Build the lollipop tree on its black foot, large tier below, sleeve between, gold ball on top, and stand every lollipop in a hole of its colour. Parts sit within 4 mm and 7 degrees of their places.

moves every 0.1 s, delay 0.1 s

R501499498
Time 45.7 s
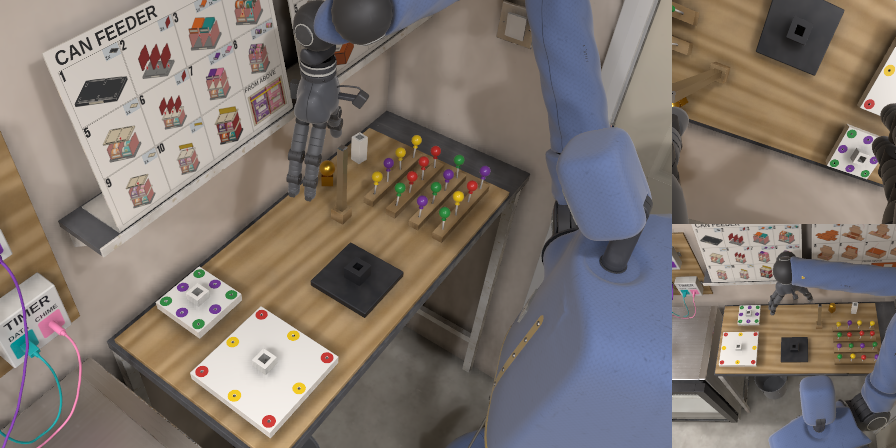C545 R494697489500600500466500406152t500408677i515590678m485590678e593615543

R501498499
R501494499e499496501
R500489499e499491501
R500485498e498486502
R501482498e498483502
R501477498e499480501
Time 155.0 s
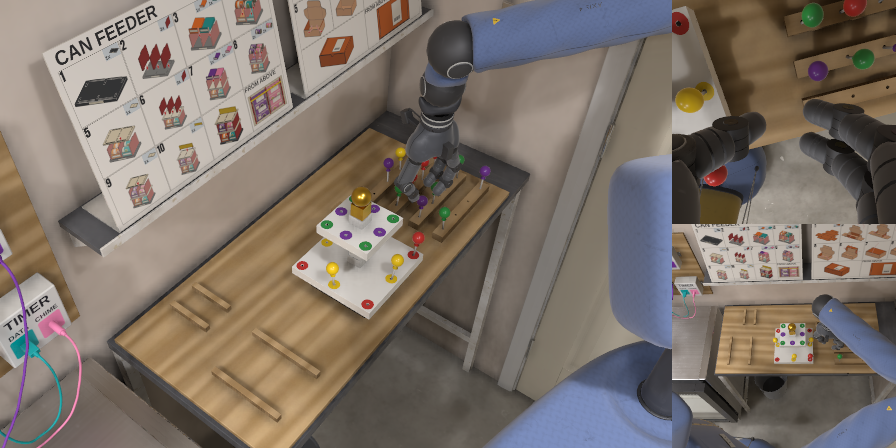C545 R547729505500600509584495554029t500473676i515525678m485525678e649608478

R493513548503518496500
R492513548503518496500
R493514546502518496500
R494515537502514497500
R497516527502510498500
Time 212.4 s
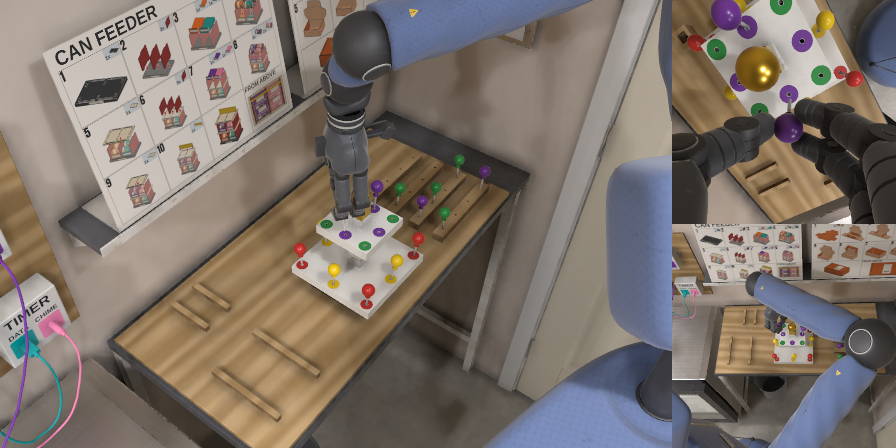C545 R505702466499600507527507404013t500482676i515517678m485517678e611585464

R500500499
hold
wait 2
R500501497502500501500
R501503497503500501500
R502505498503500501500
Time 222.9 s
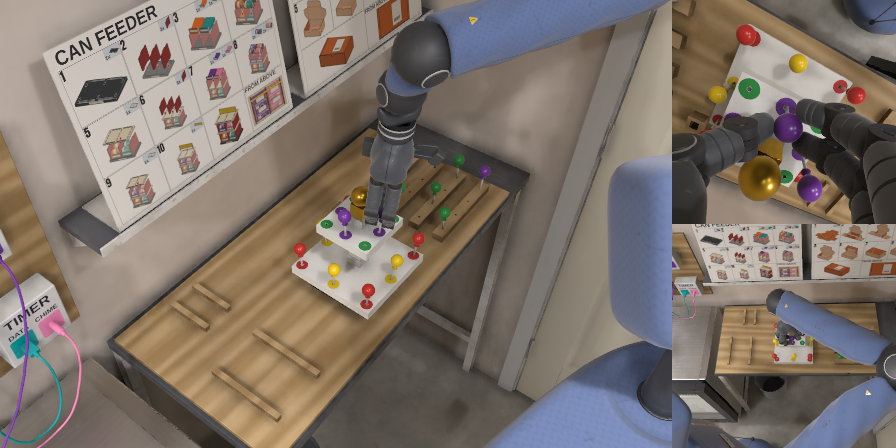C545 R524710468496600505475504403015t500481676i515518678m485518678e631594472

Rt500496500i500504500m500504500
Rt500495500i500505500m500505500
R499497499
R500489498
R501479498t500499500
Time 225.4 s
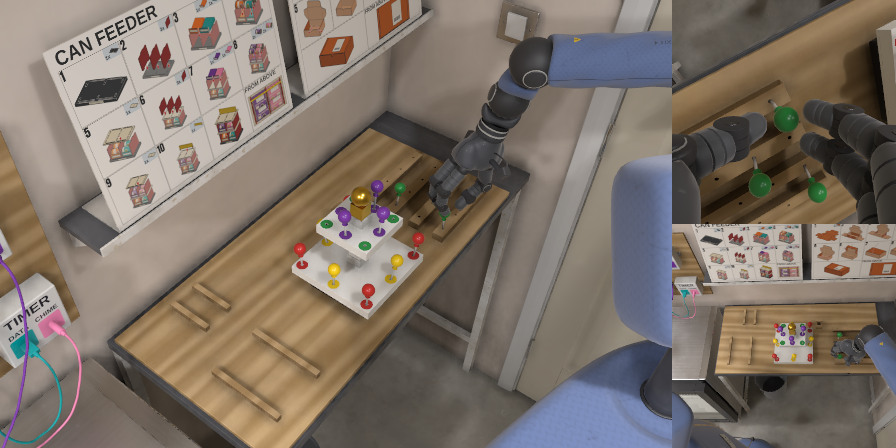C545 R565746509471595492413470462028t500474676i515525678m485525678e687636476

R496508498
hold
hold
hold
Rt500503500i500496500m500496500
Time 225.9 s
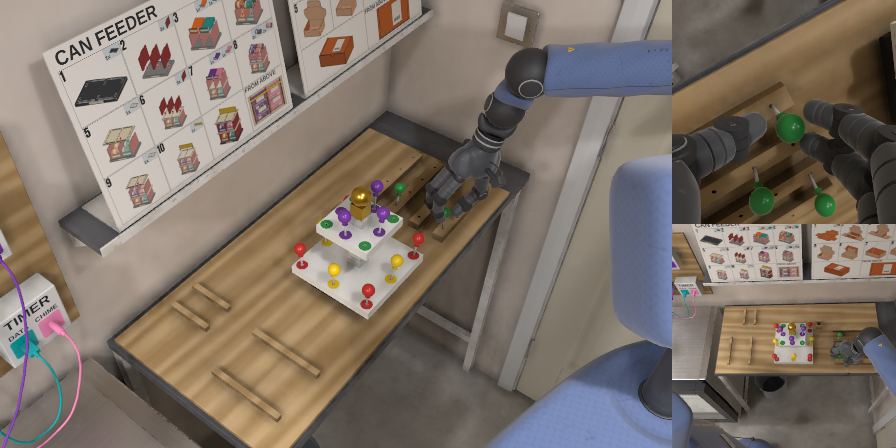C545 R564750509471595493412470463028t500474676i515525678m485525678e687639477

R499499499t500507500i500493500m500493500
Rt500503499i500498499m500497499
Rt500502500i500498500m500497500
Rt500504500i500496500m500495500
Rt500503501i500497501m500496501
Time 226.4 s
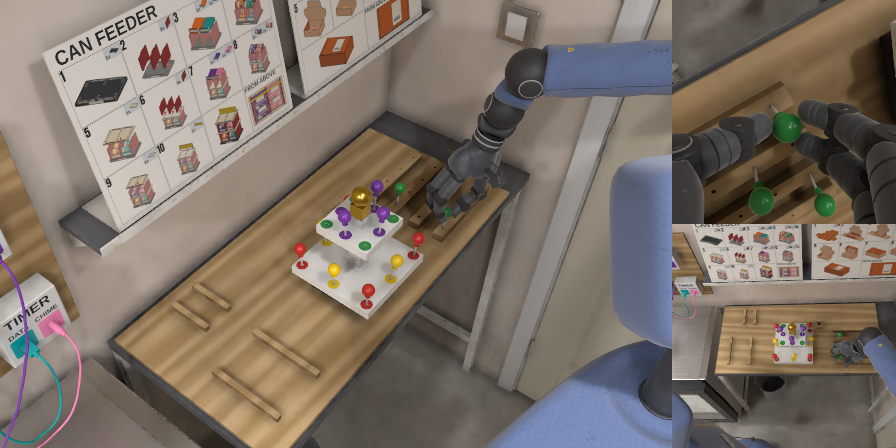C545 R563751509470595493412470462019t500479676i515521677m485520678e686639478

Rt500504500i500496500m500496500
Rt500502499i500498499m500498499
Rt500507496i500494497m500494497
Rt500512495i500490496m500491496
R499497499t500512495
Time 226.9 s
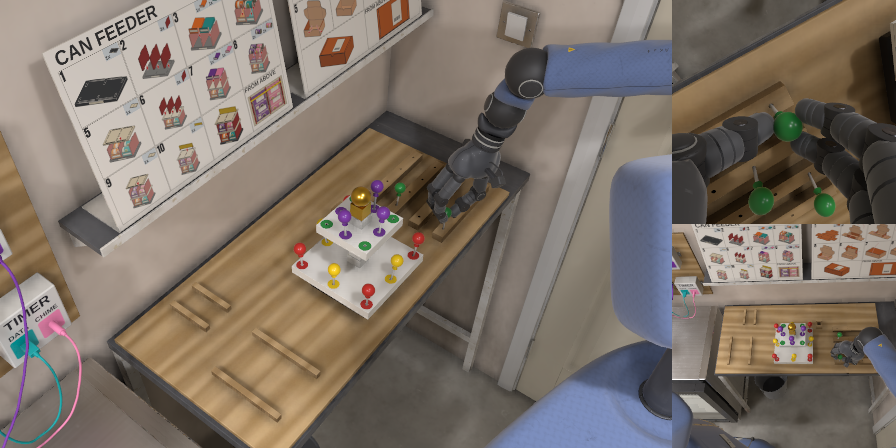C545 R563750509470595493412470462013t500481676i515518678m485516678e686639478

R499488498
R499478498i500490497m500491497e501490497
R499468498e502485495
R499463497500501500500e503485494
R495463486500505500500e505487493
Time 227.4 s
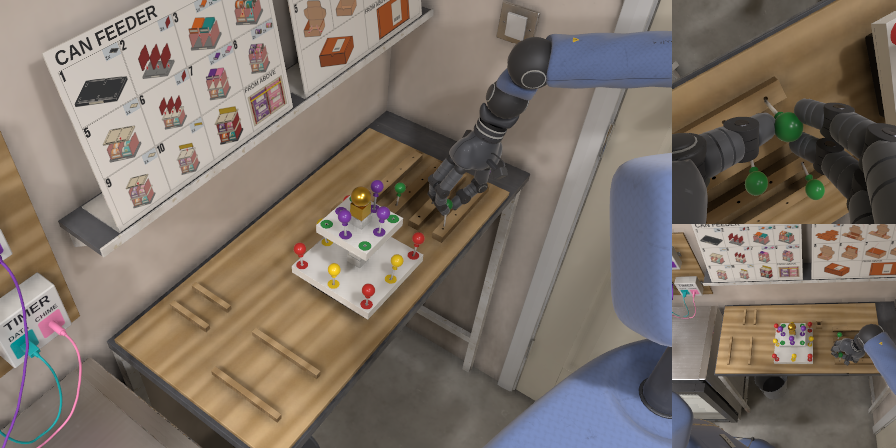C545 R563743509470595493412470462012t500482675i515517678m485516677e687634476

R490465473500509501500e507490493
R486470462499512502500e508492493
R484474456499515502500
R482476454499516502500
R482476453499516502500
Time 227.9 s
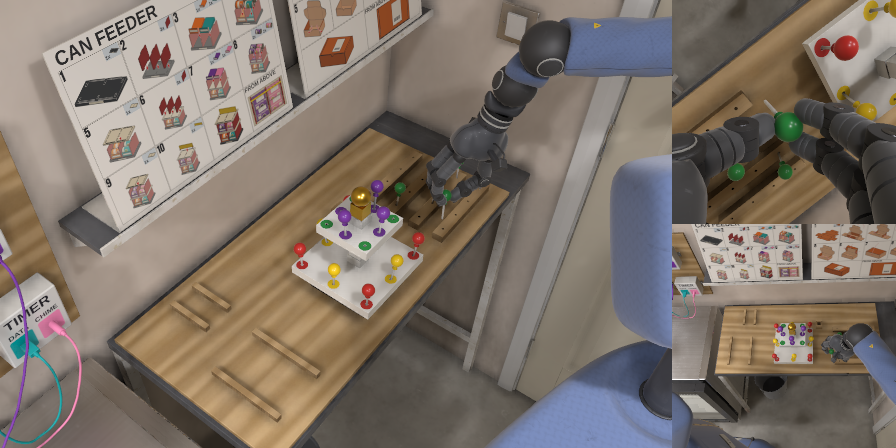C545 R558726495467594498408468479012t500482675i515517678m485516677e690628472

R482476454499515502500e496488498
R482476455500515503500e492483497
R480476456500516503500e485479498
R476476457499517503500e476476500
R468476464499517502500e464473504
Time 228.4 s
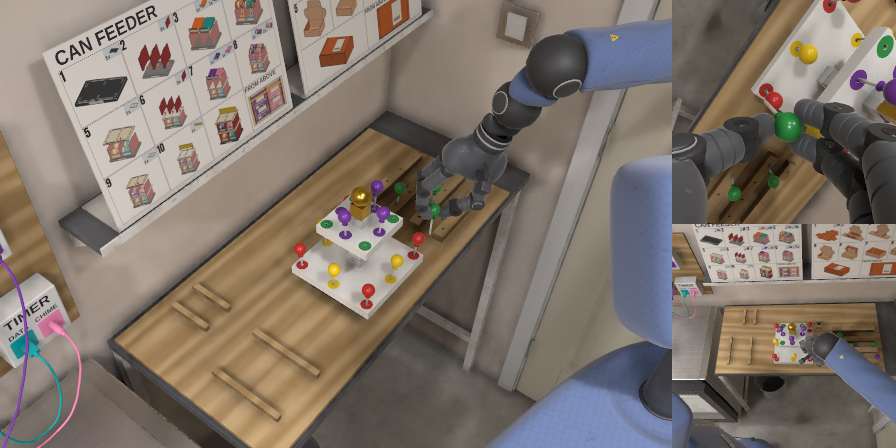C545 R548714472464593509407463507012t500482675i515517678m485516677e684618471

R462477472500517502500e454470504
R456479481500517502500e447471503
R454481486500516502500e445473501
R460485491500514502500e451479500
R469492493501511502500e461487500
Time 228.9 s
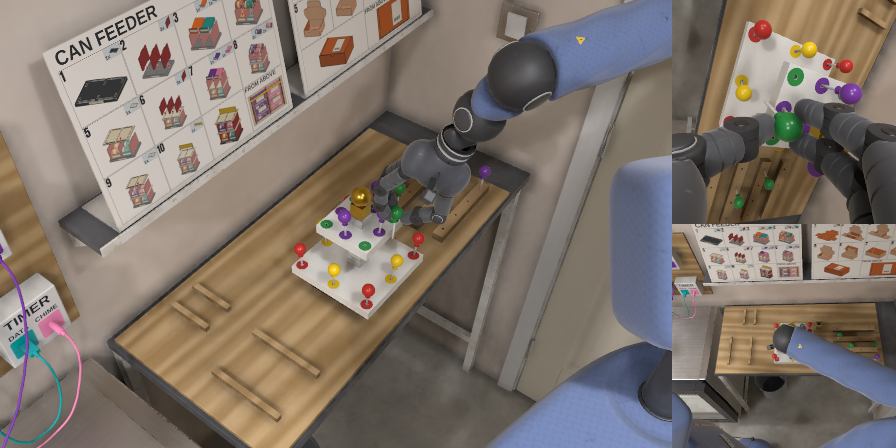C545 R527702459466592521415460535012t500482675i515517678m485515677e657601472

R481502495501506502500e476497502
R491509497e489506505
R497507499
R499503499500500500500
hold
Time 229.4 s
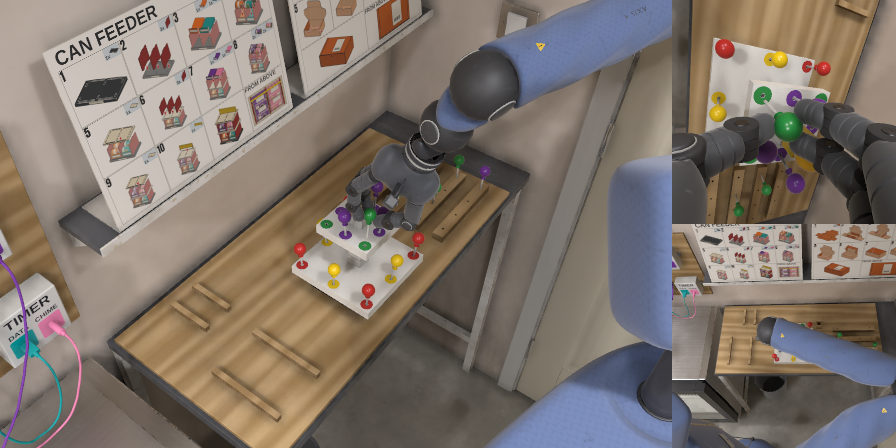C545 R518703458466591525420458543012t500482675i515517678m485515677e644598473

hold
hold
hold
R500501499499499502500
R500504499498499503500
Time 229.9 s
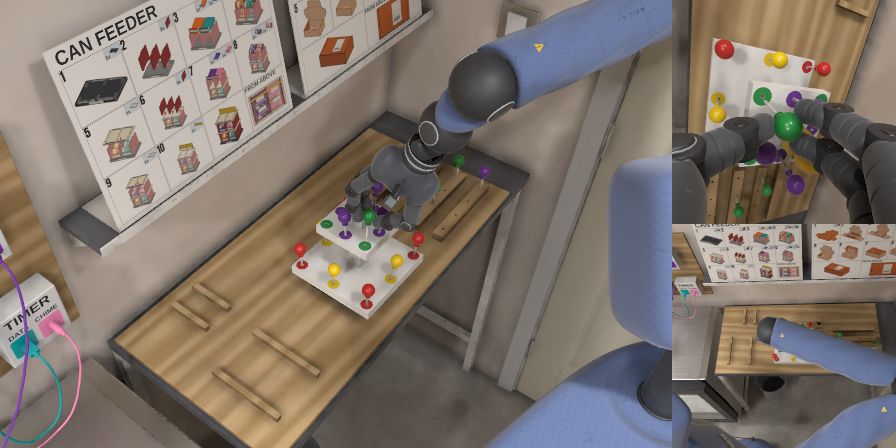C545 R518703458466591525420458543012t500482675i515517678m485515677e643598473

R500505499
R500506499500500501500
R499506498
R499506498
hold
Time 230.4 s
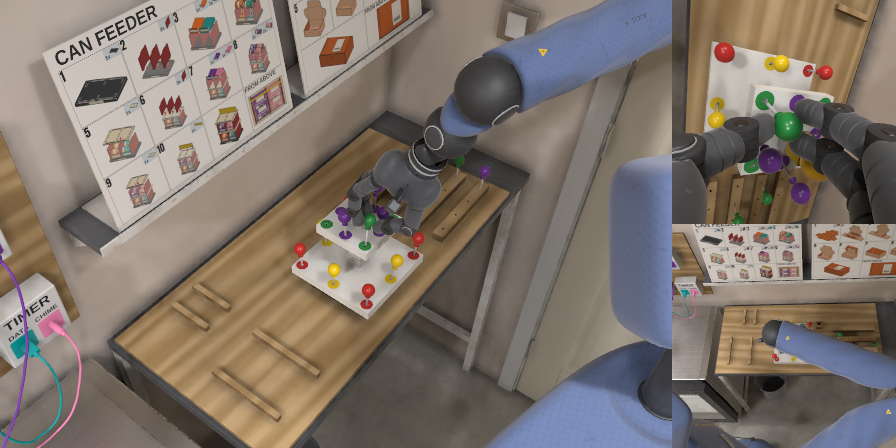C545 R518707458463590523421457543012t500482675i515517678m485515677e646602475

hold
hold
hold
R499505498t500508497i500492497m500494498
R499509499t500503499i500497499m500498499
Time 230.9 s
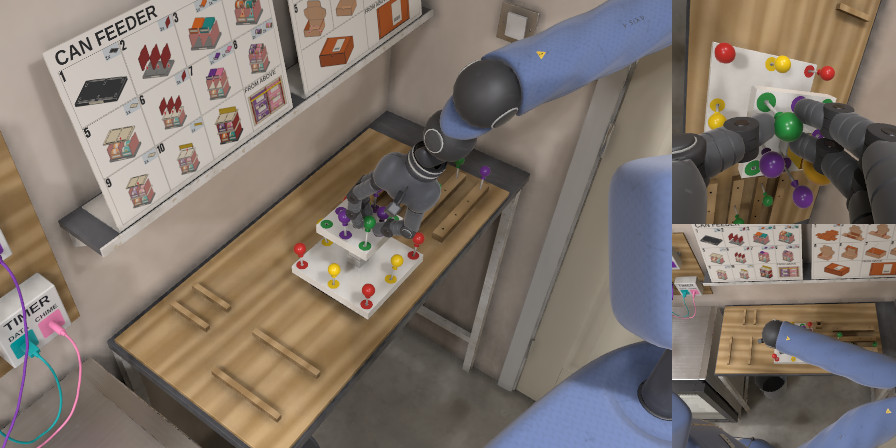C545 R518708458463590523421456543012t500482675i515517678m485516677e646603476

R499507499t500499500i500501500m500501500
Rt500498500i500502500m500502500
Rt500497500i500503500m500503500
Rt500496500i500504500m500504500
Rt500494500i500505500m500507500
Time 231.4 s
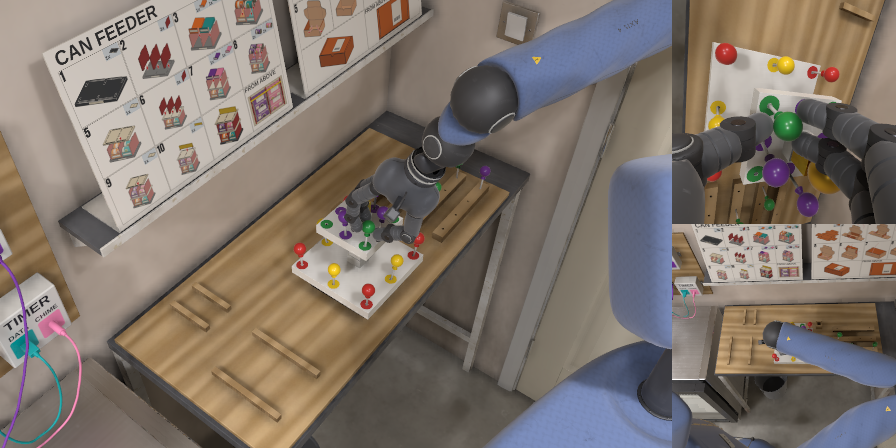C545 R518711458463590523421456543018t500479676i515520678m485518678e645604477

R500498498
R503490496
R506481495t500499501e513490492
R508476496
R509476501500499499500
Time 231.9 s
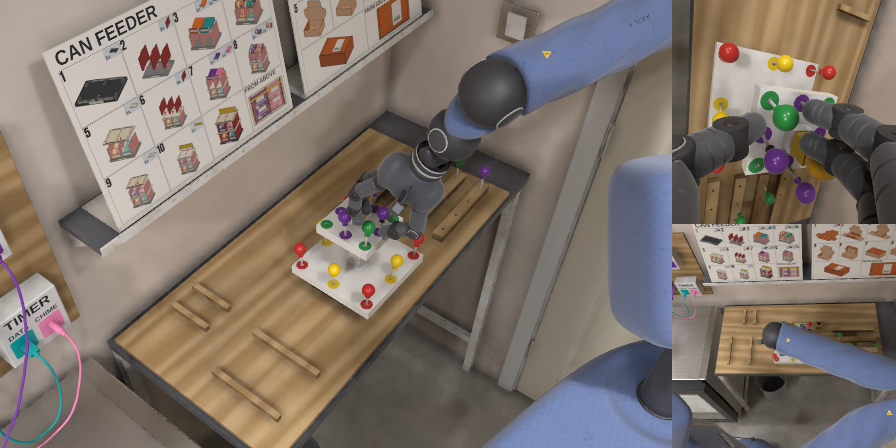C545 R520706457463590524421456543028t500474676i515525678m485525678e647602475

R516485516499496498500
R523495531498493496500e541516500
R530503539498492495500e544521500
R532506541498491495500e542521499
R532508541498491495500e538521499
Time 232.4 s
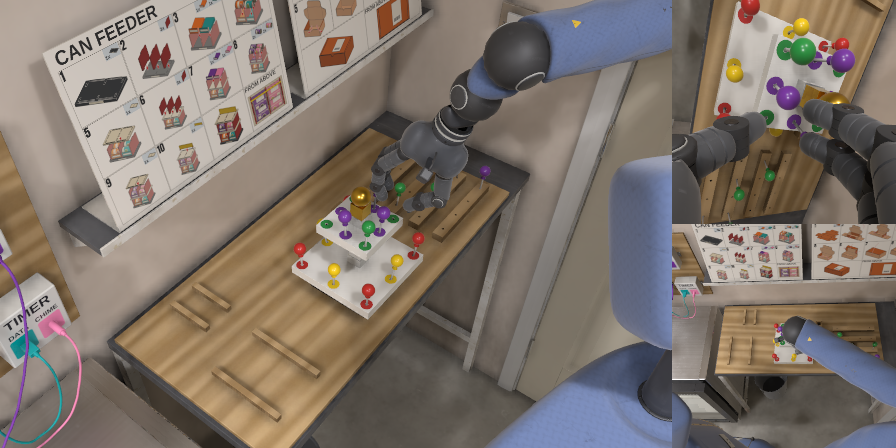C545 R532702471466593517415462536029t500474677i515525678m485525678e663605473

R531509540499491495500e532518498
R531512540499491495500e526519499
R531515540499492495500e521517499
R530519539499492495500e516515500
R530521538500491494500
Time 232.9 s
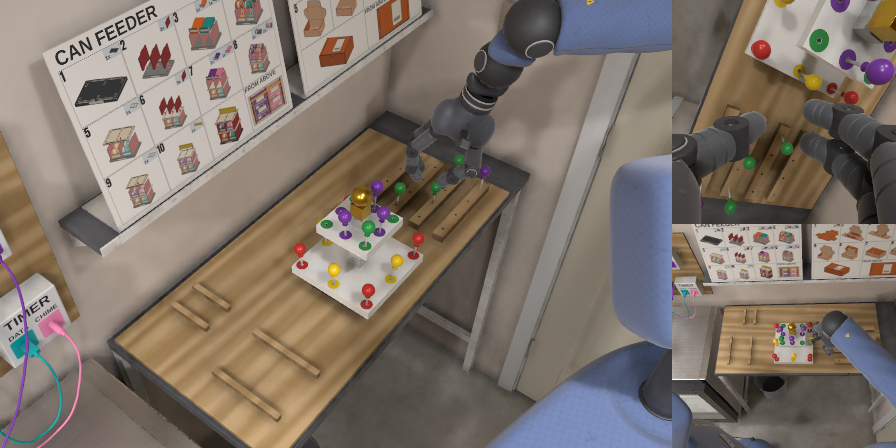C545 R550709493472596508407471522029t500474677i515525678m485525678e679614472

R529523537500491494500
R529523537500492494500
R529524536500492494500e503510503
R529524536501491494500e500507503
R528523536501491495500e498508504
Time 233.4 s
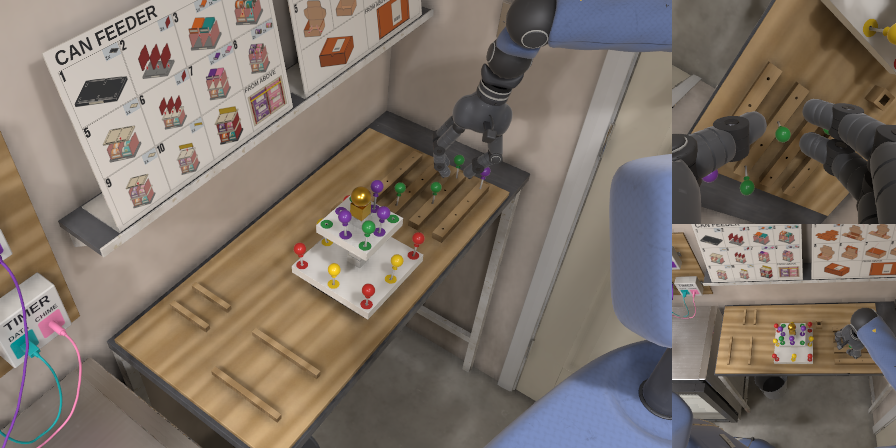C545 R567723513481598502402480506029t500474677i515525678m485525678e683621473

R528523537501491495500e496508505
R528524536501492494500
R528524536501492494500
R528524536502491494500
R526523533502492495500e489507507
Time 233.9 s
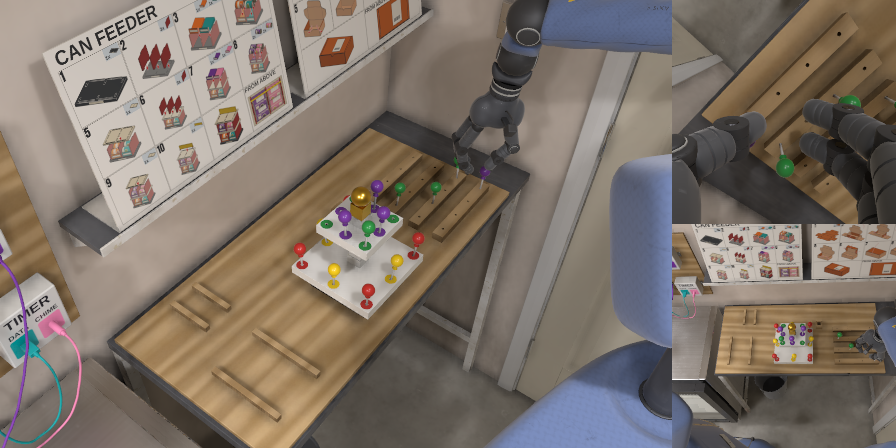C545 R583736533489599499401489490029t500474677i515525678m485525678e681625476

R519522523501494496500
R510519513501497497500
R503518505
R500516501
R499509499501500500500
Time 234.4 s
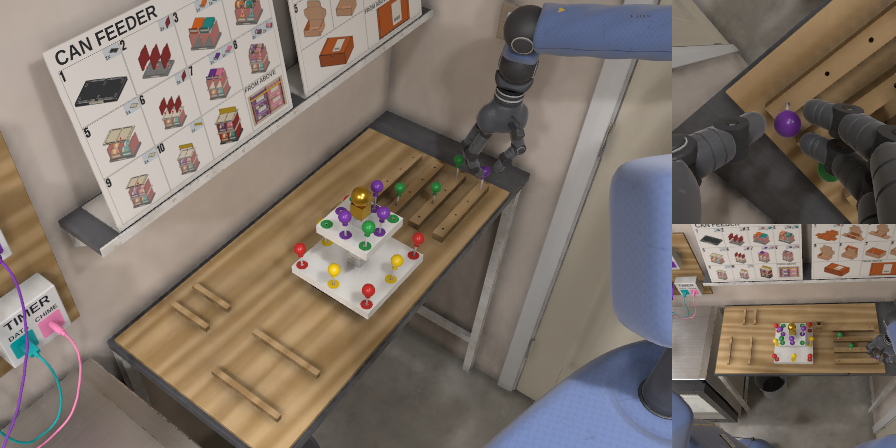C545 R590748542495600499402495482029t500474677i515525678m485525678e677629479

hold
R499498498
hold
Rt500505500i500496500m500497500
Ri500490500m500490500
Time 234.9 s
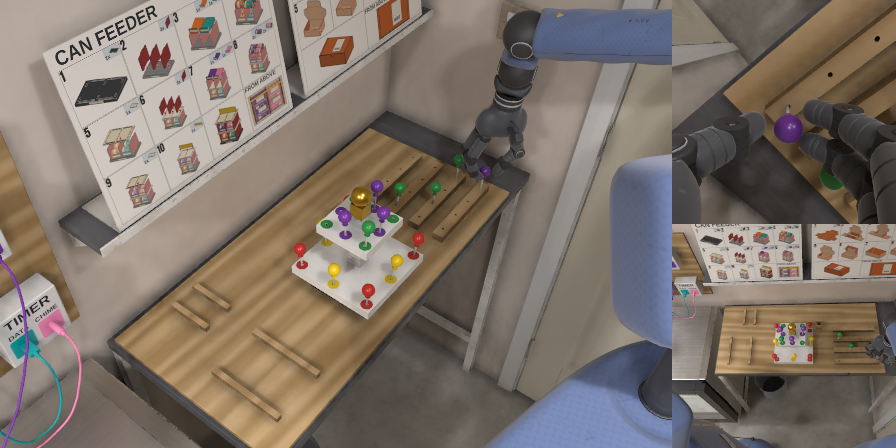C545 R590750542495600500402495482028t500474677i515525678m485525678e677630479

Rt500505500i500495500
R498498499t500505500i500495500m500495500
Rt500501500i500499500m500501500
Rt500506497i500495498m500497498
Rt500510496i500492497m500492497
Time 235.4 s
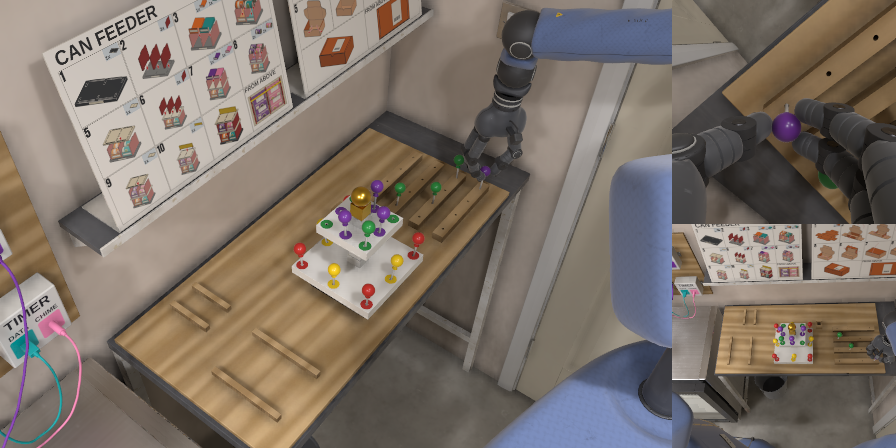C545 R590750543495600500402495482017t500479677i515518678m485518678e676630479

Rt500509496i500493497
R500497498
R500488498
R499476498t500508497i500494498
R499465498e499484495
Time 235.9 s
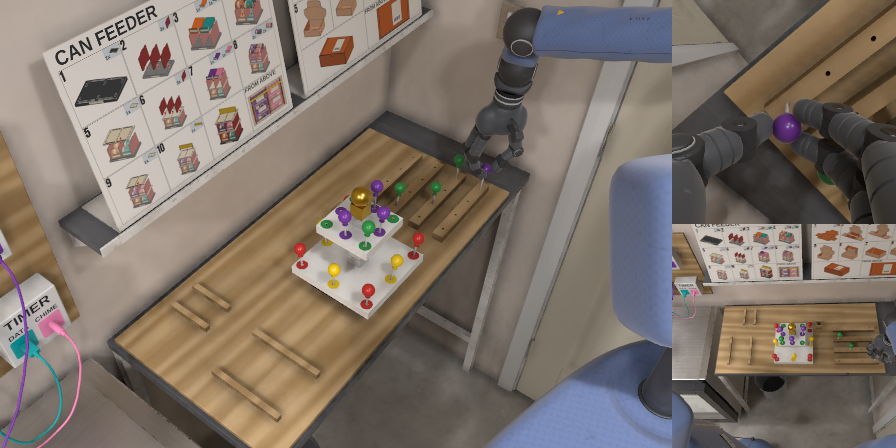C545 R590747542494600500402494482014t500481676i515516677m485517677e677630479

R496460496e495480495
R484461489500499499500
R472467480500499498500t500509497
R463472474t500510496i500492497m500491497
R458476471500500498500t500508497i500494498m500493498e473485503
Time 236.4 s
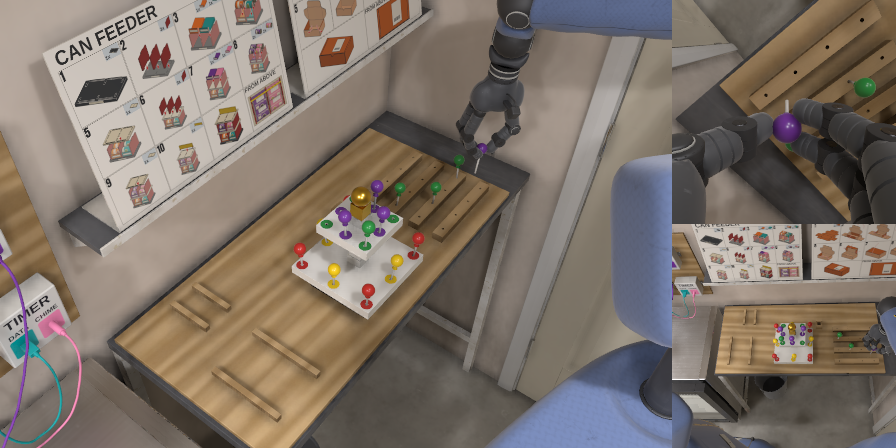C545 R582729537496600500402496481014t500481676i515516677m485517677e674619476

R457477469500500498500e469484503
R457476469499499498500e468482501
R458477469e464473496
R458477470499499499500e463472494
R458476469500499498500t500509497m500492497e464479496
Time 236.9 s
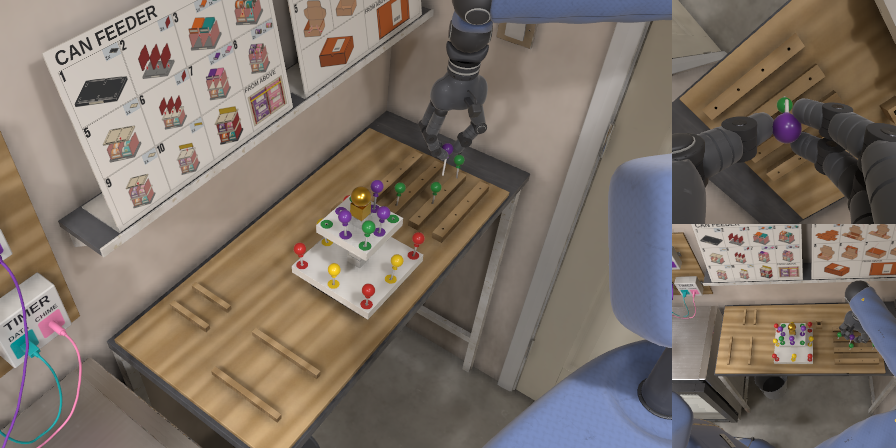C545 R559717522499600500402499481014t500481676i515516677m485517678e658608476

R458477469t500508497m500493497e465486498
R458477470500500499500e462479493
R458479470499499499500t500509497e459473488
R456481468499499498500t500508497m500493498e458478490
R455485467e459489495
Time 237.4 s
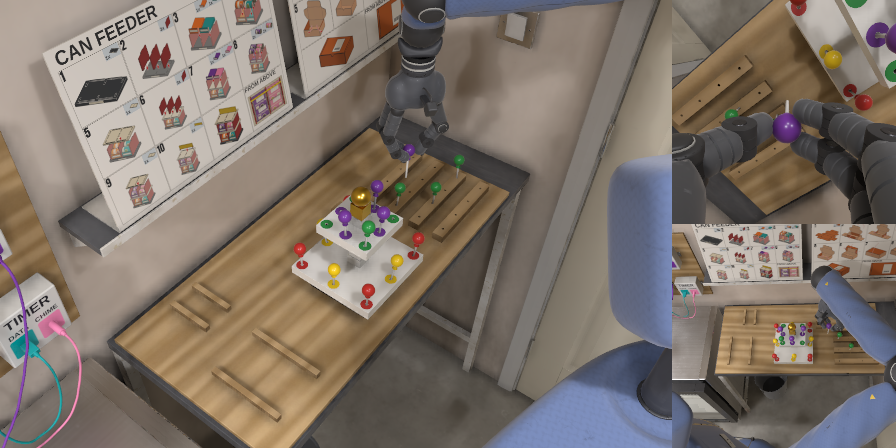C545 R537706506502600499402502479014t500480676i515516677m485517677e638594471

R455490468500500499500e460495497
R455494468500499499500e458498497
R455497468500499498500e456500496
R458500469e458501495
R467501475e466495491
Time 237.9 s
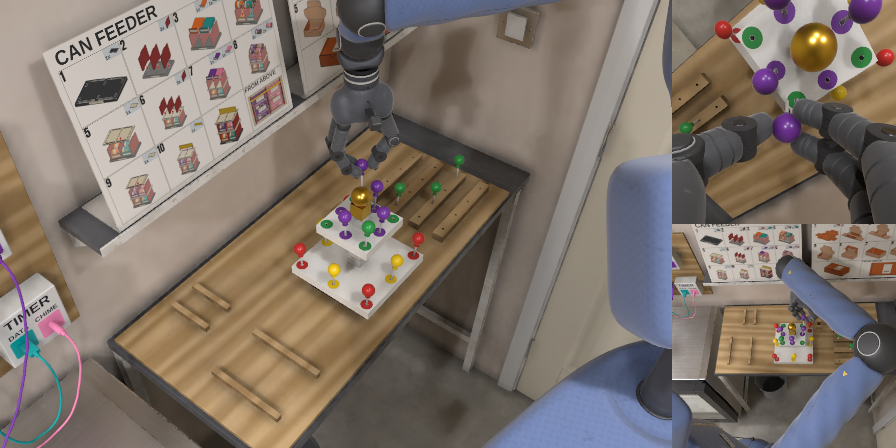C545 R513702490506600500402506479014t500480676i515516677m485517678e614589468

R478500483500500500500t500509497e476490488
R490498491t500510496i500493498m500491497e487493492
R497498496t500509497i500494498m500492497
Rt500508497m500493497
hold
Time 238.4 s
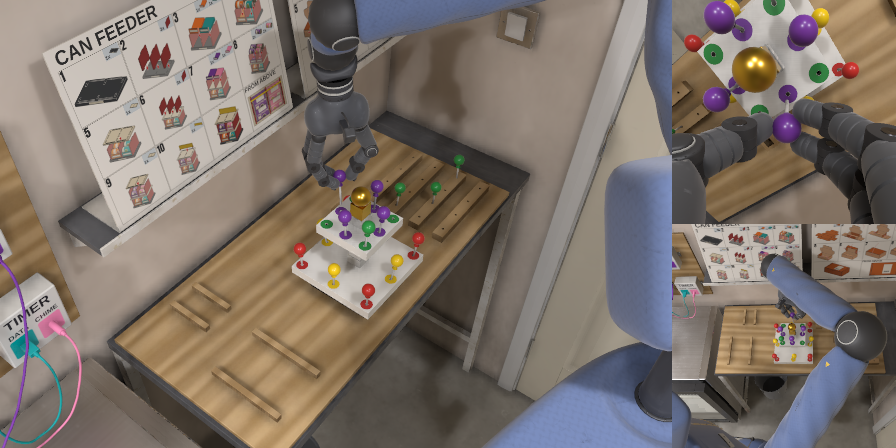C545 R505702484506600500402506479013t500480676i515516677m485517677e604585463

R499500498
R498501496499499499500
R499503494499499498500
R499505496500500498500
R500506497
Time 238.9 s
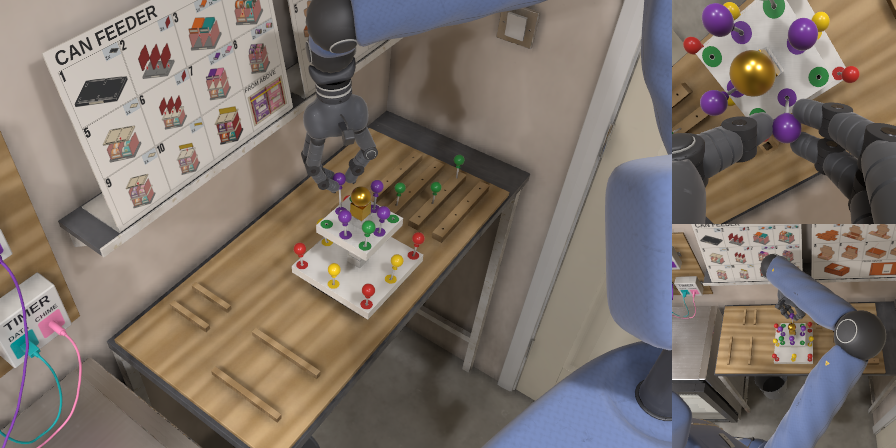C545 R504704484508600499403507478014t500480676i515516677m485517677e602586464

R500506498
R500505499
hold
R499500498
hold
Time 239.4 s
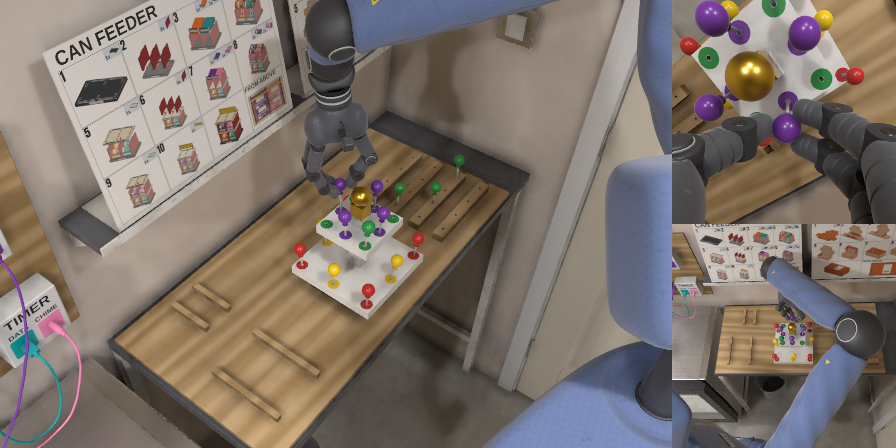C545 R505707484508600499403508478014t500480676i515516677m485517677e602588465

hold
R500504499t500506498i500496499m500495499
R500509499t500502500i500499500m500498500
R500507498t500499500i500501500m500501500
R499502498t500498500i500502500m500502500
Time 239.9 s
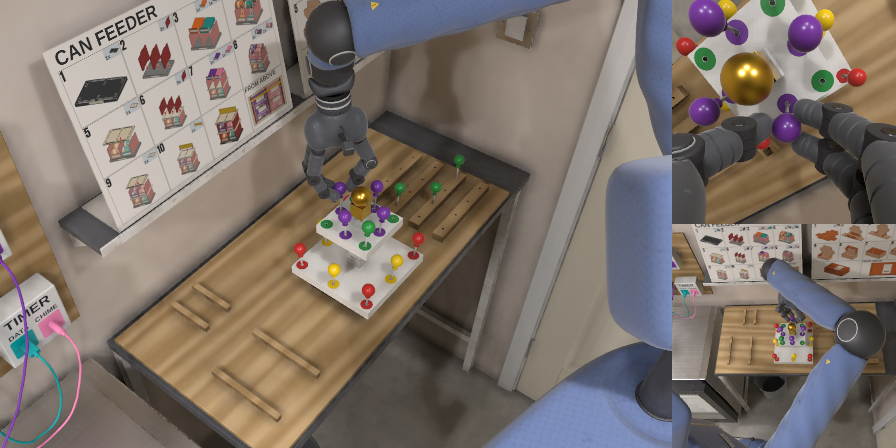C545 R505710484508600499403508478015t500480677i515517678m485517678e601589466

Rt500497500i500503500m500503500
Rt500496500i500504500m500504500
Rt500496500i500506500m500505500
R499497499i500505500
R499488499m500503500
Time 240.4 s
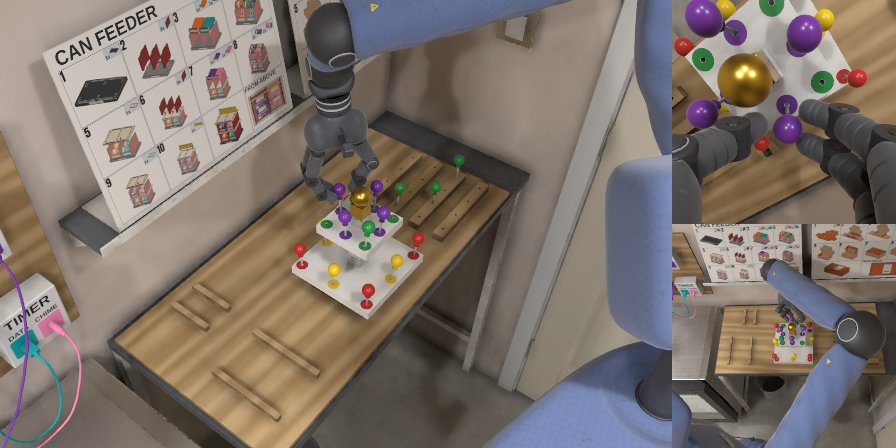C545 R505710483508600499403508478025t500475677i515522678m485523678e601589466

R499478499e499489492
R503473503501501500500i500501500e502485489
R509473510503501500500e506486491
R519486522506502499500e513493497
R528502531508503499500e517500503
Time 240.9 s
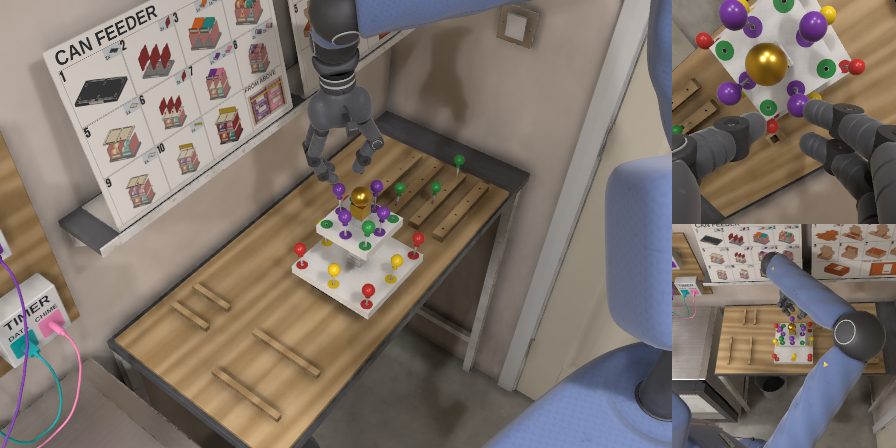C545 R507699487508600502402508479028t500474676i515525678m485525678e604583462

R530517534509503499500e518506508
R529525533510503499500e515510511
R526532529510504499500e511513512
R524536526510504499500
R523537526510503499500
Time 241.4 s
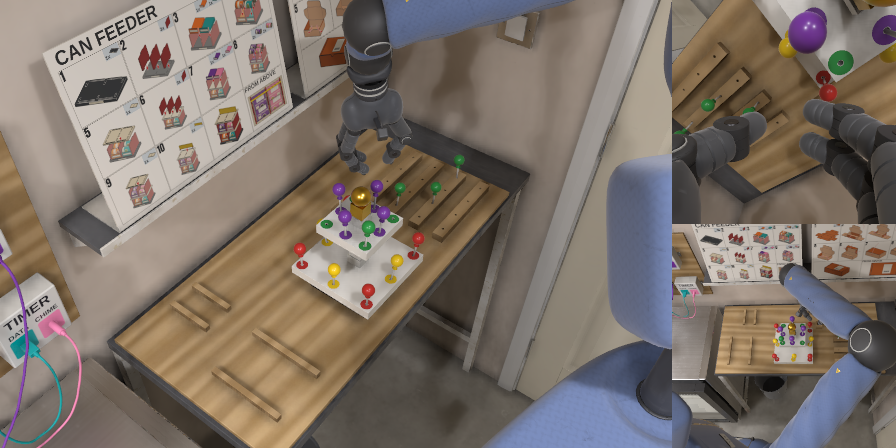C545 R523711505510598517402513488028t500474676i515525678m485525678e612586465

R523537526510503499500
R523537526510503499500e501519513
R522539524510503498500e497519512
R517540522507502499500e501533520
R511541519504501500500e507543526
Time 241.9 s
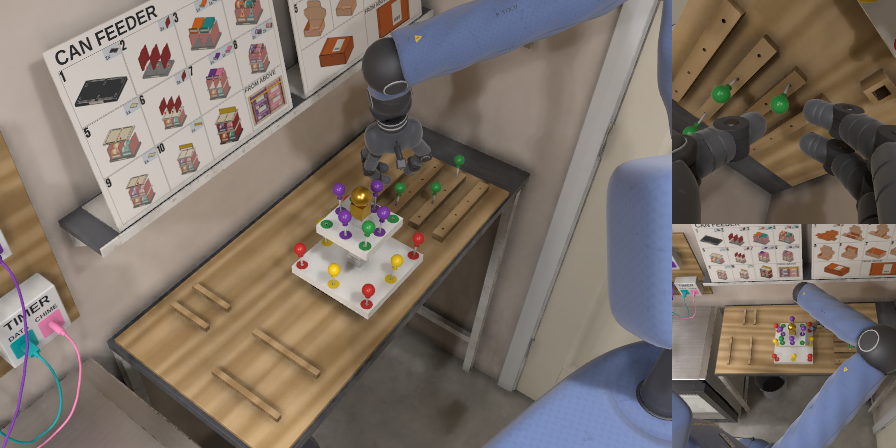C545 R536732520515594532402517495028t500474676i515525678m485525678e614595472

R508536515502501500500e504537521
R505528510
R502519506
R501514504
R501507502
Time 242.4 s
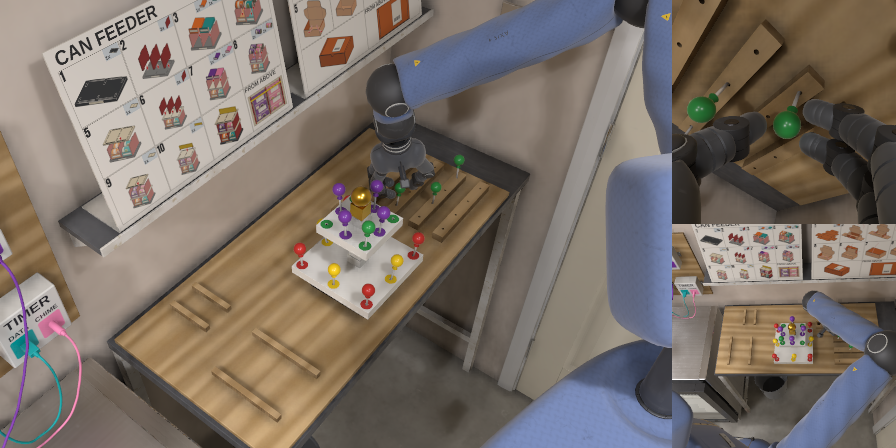C545 R539748527515593534402517497028t500474676i515525678m485525678e616610480

R500503500
hold
hold
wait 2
R499497499
R499496499
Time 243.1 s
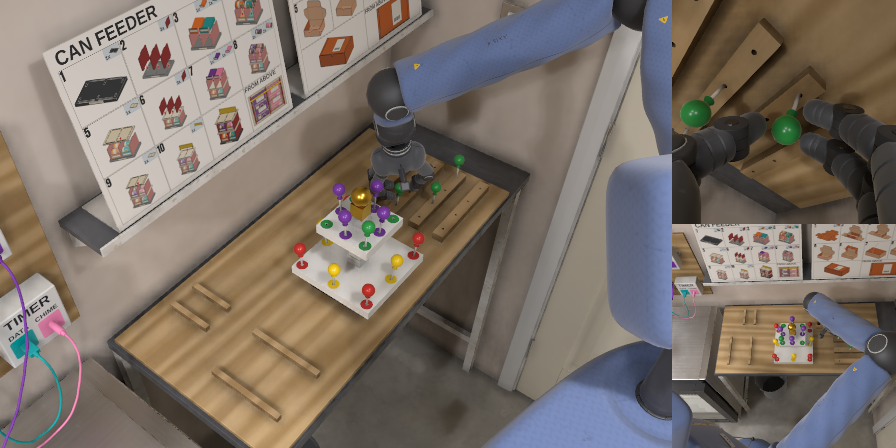C545 R539750528515593534402517497028t500474676i515525678m485525678e616612481

hold
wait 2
Rt500508500i500492500m500492500
Rt500502500i500499500m500499500
R500498499t500506498i500496499m500496499
Rt500505500i500495500m500495500
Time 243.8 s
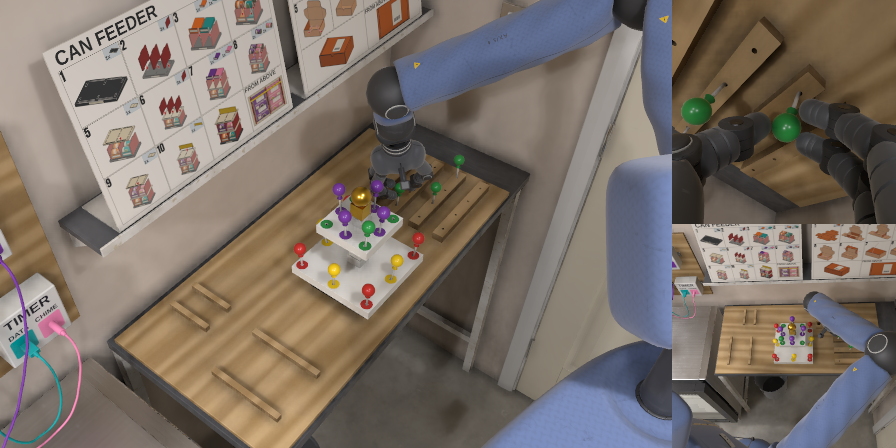C545 R539750528515593534402517497020t500478677i515521678m485521678e616612481

Rt500504500i500496500m500496500
R499499499t500503501i500496501m500496501
Rt500501500i500499500m500499500
Rt500506497i500496498m500495498
Rt500512495i500492496m500491496
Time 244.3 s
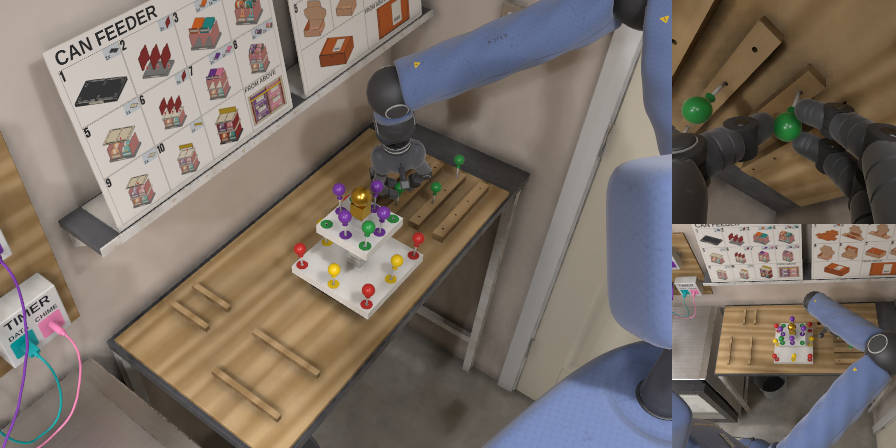C545 R539749528515593534402517497015t500481677i515518678m485518679e616612481

Rt500513494i500491496m500490496
R500493498t500512495i500491497
R500483498
R498473498e502486494
R496466496m500490496e500482491
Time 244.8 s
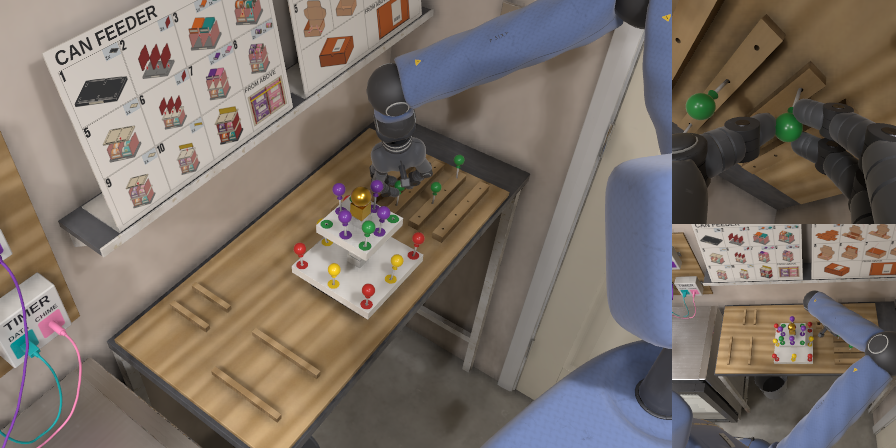C545 R539747528515593534402517497011t500483675i515517677m485517678e617610481

R487465491500500499500
R475469482501500498500
R465472476
R462472474501500498500e463486486
R462471474501501497500e460485483
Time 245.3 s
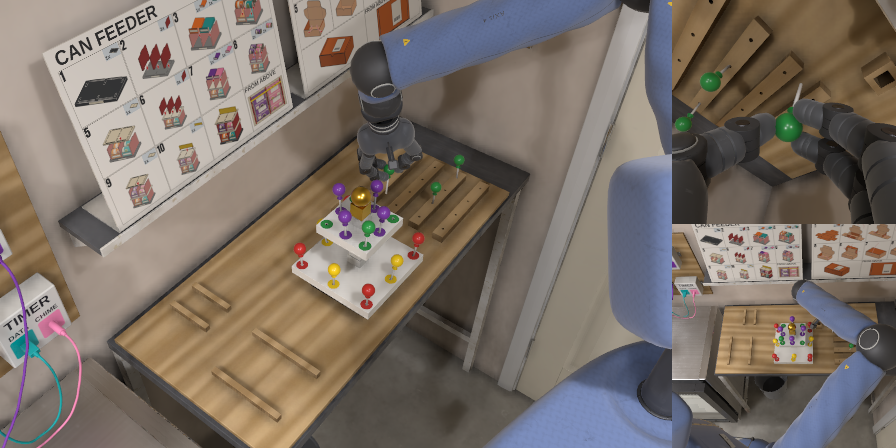C545 R530731522516592535402518497011t500483675i515516677m485517678e610601475

R461470472e460486482
R462471472501500498500e458481475
R462471473501500498500e456475468
R463470471501500498500e459480470
R466470469501500498500e462479467
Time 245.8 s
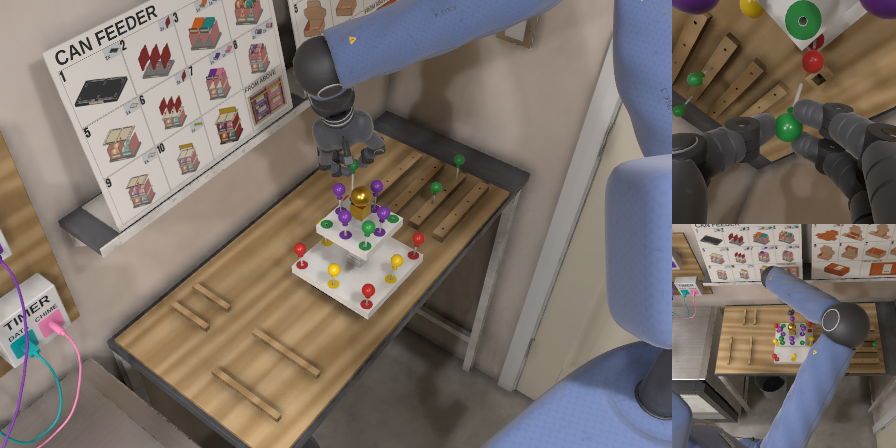C545 R510715508520591537403522498011t500483675i515516677m485517678e588589462

R473471465501500498500e467475462
R481471459501500498500e474475462
R490472455500500497500e481471459
R496473453500501498500e487472461
R500483455500501498500e492482474
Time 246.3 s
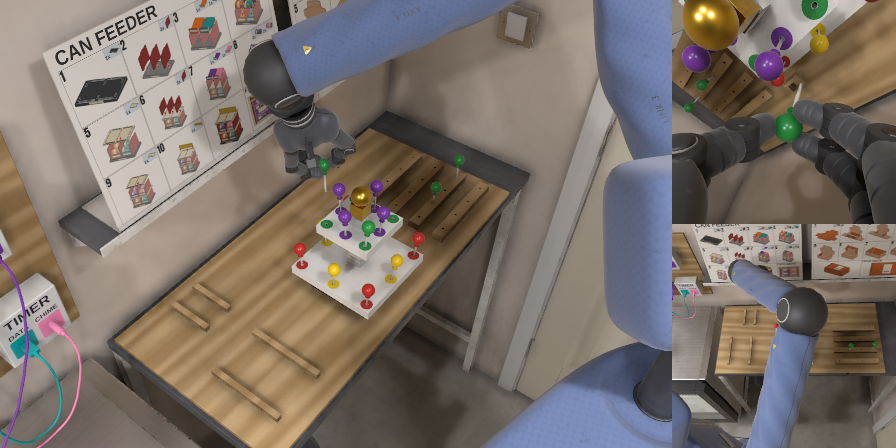C545 R497700489524589538404526498011t500483675i515516677m485517678e574574441

R502499461500500498500
R501513473500500498500
R500519487
R500515495
hold
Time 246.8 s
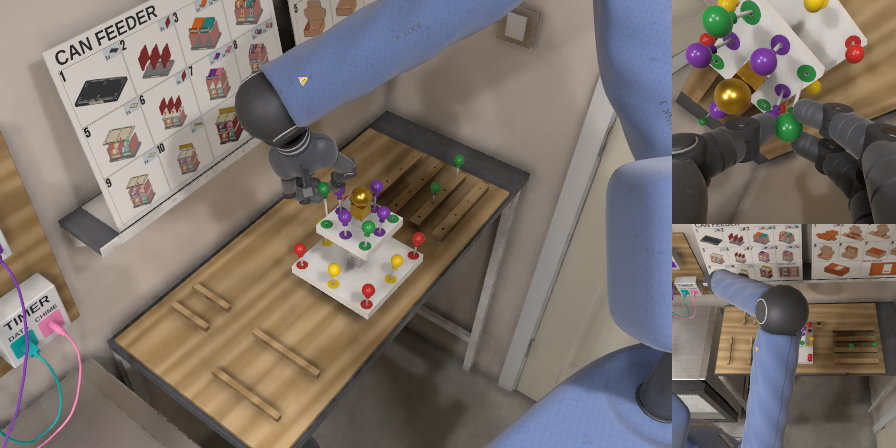C545 R497701472526588539404529499011t500483675i515516677m485517678e569570434

R500500498
R500498498
hold
R500501499500500501500
R500504498501499502500
